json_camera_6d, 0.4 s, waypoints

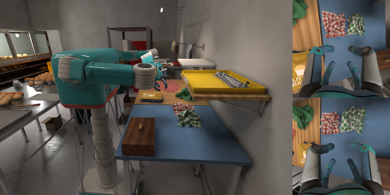R 106 -74 993, 44 71 55, -65 67 -34, 50, tips 0 -31 123, 32 0 123, 0 32 123, -31 0 123. L 130 -155 1197, 39 92 2, 53 -20 -82, 50, tips 0 32 123, 31 0 123, 0 -32 123, -32 0 123. Base. Camera 567, -2 -93 -38
{"right": {"position": [0.106, -0.074, 0.993], "rotation": [0.613, 0.204, -0.764, -0.654, 0.673, -0.345], "gripper": 0.050, "thumb": [0.000, -0.031, 0.123], "index": [0.032, 0.000, 0.123], "middle": [0.000, 0.032, 0.123], "ring": [-0.031, 0.000, 0.123]}, "left": {"position": [0.130, -0.155, 1.197], "rotation": [0.756, -0.329, 0.566, 0.529, -0.203, -0.824], "gripper": 0.050, "thumb": [0.000, 0.032, 0.123], "index": [0.031, 0.000, 0.123], "middle": [0.000, -0.032, 0.123], "ring": [-0.032, 0.000, 0.123]}, "base": [0.000, 0.000, 0.000]}

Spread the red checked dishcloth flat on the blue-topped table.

{"right": {"position": [0.115, 0.015, 1.037], "rotation": [0.613, 0.208, -0.762, -0.649, 0.683, -0.335], "gripper": 0.050, "thumb": [0.000, -0.032, 0.123], "index": [0.032, 0.000, 0.123], "middle": [0.000, 0.031, 0.123], "ring": [-0.031, 0.000, 0.123]}, "left": {"position": [0.139, -0.063, 1.234], "rotation": [0.756, -0.321, 0.570, 0.533, -0.203, -0.822], "gripper": 0.050, "thumb": [0.000, 0.032, 0.123], "index": [0.031, 0.000, 0.123], "middle": [0.000, -0.032, 0.123], "ring": [-0.032, 0.000, 0.123]}, "base": [0.000, 0.000, 0.000]}
